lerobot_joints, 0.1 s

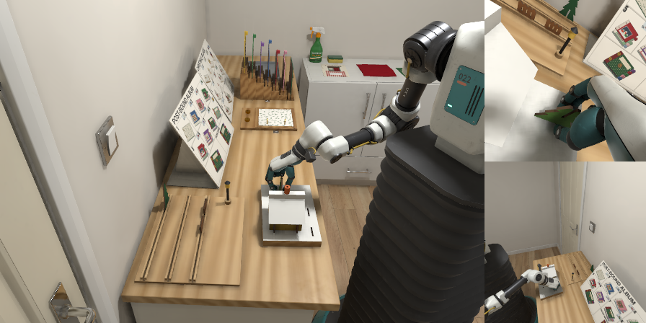R joints -26 22 119 -2 -62 50, 318 -343 47, 4 10 -99, 85 -53 -2, 18, tips 15 30 124, 23 63 125, 6 62 125, -10 40 61, -22 40 56. Torso joints 457. Base. Camera 793 474 810, -31 -76 -57, -92 38 0
{"j1.pos": -25.9, "j2.pos": 22.5, "j3.pos": 119.0, "j4.pos": -2.2, "j5.pos": -61.8, "j6.pos": 50.1, "grip.pos": 19, "thumb_x.pos": 14.7, "thumb_y.pos": 29.9, "thumb_z.pos": 124.2, "index_x.pos": 23.4, "index_y.pos": 63.4, "index_z.pos": 125.0, "middle_x.pos": 6.5, "middle_y.pos": 62.4, "middle_z.pos": 125.4, "ring_x.pos": -9.8, "ring_y.pos": 40.4, "ring_z.pos": 61.4, "little_x.pos": -21.6, "little_y.pos": 39.8, "little_z.pos": 56.2, "t1.pos": 456.6, "forward.pos": 0.0, "left.pos": 0.0, "turn_left.pos": 0.0}

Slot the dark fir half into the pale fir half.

{"j1.pos": -26.0, "j2.pos": 22.8, "j3.pos": 119.6, "j4.pos": -2.1, "j5.pos": -62.2, "j6.pos": 50.3, "grip.pos": 18, "thumb_x.pos": 14.7, "thumb_y.pos": 30.9, "thumb_z.pos": 124.2, "index_x.pos": 23.7, "index_y.pos": 63.1, "index_z.pos": 125.1, "middle_x.pos": 6.4, "middle_y.pos": 62.3, "middle_z.pos": 125.4, "ring_x.pos": -9.8, "ring_y.pos": 39.0, "ring_z.pos": 63.5, "little_x.pos": -21.6, "little_y.pos": 39.8, "little_z.pos": 58.2, "t1.pos": 456.6, "forward.pos": -0.1, "left.pos": 0.1, "turn_left.pos": 0.0}
